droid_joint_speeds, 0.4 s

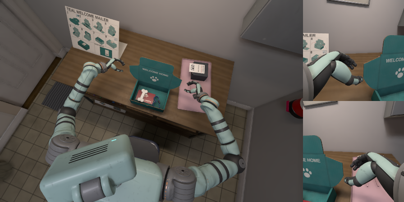R joints 33 64 -28 107 71 -44 84, 551 -224 1002, 19 73 -66, 97 -24 2, 32, tips 12 17 104, 18 62 105, 4 62 106. L joints 31 40 -8 97 81 -64 58, 580 210 1003, 14 -74 -66, -99 -11 -8, 32, tips 13 -17 105, 18 -61 105, 4 -61 105. Torso joints 282. Base. Camera 140 -92 1797, 31 7 -95, 26 -97 1

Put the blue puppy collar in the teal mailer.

[0.06, -0.12, 0.03, -0.24, 0.08, 0.15, -0.05, 0.60, 0.000, 0.000, 0.000, 0.000, 0.000, 0.000, 0.000, 0.000, 0.000, 0.07, -0.05, 0.02, -0.11, -0.07, 0.01, 0.34, 0.60, 0.000, 0.000, 0.000, 0.000, 0.000, 0.000, 0.000, 0.000, 0.000, 0.000, 0.000, 0.000, 0.000]
